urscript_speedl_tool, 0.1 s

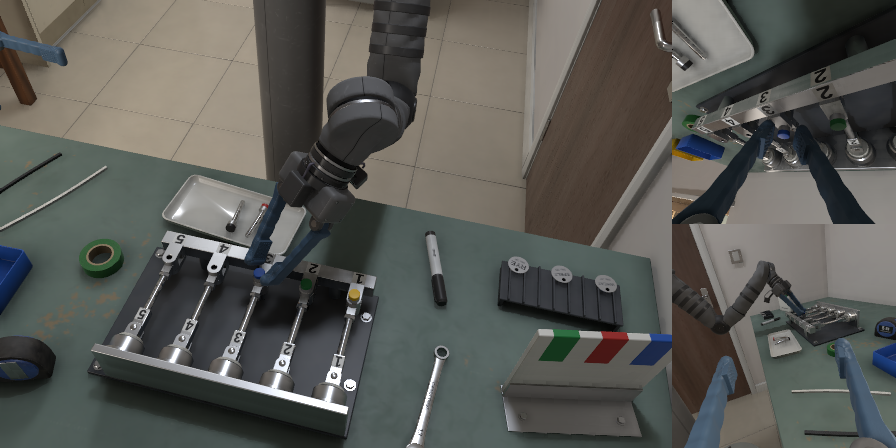R -478 579 774, 87 8 -48, -48 2 -87, 124. L -72 651 463, -49 80 -34, 59 2 -81, 25. Camera 738, 3 77 64, 100 -4 0

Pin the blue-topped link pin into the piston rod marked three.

speedl(in_tool([0.000, 0.000, 0.000, 0.00, 0.00, 0.00]), a=5) # right
rq_move(0) # right
speedl(in_tool([0.027, -0.136, -0.083, -0.41, 0.05, 0.60]), a=5) # left
rq_move(203) # left
